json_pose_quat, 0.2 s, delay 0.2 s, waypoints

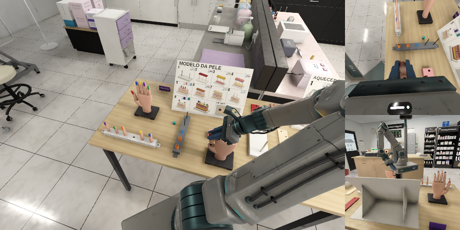R 309 -212 176, 47 47 -75, 74 -66 6, 17. Base. Head -25 47. Camera -4 116 762, 61 -29 -73, -42 -91 0
{"arm": {"position": [0.309, -0.212, 0.176], "rotation": [0.121, -0.848, -0.391, -0.335], "gripper": 0.017}, "base": [0.000, 0.000, 0.000], "head": [-0.436, 0.826]}

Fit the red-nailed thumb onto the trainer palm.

{"arm": {"position": [0.310, -0.213, 0.165], "rotation": [0.120, -0.849, -0.391, -0.335], "gripper": 0.000}, "head": [-0.420, 0.828]}
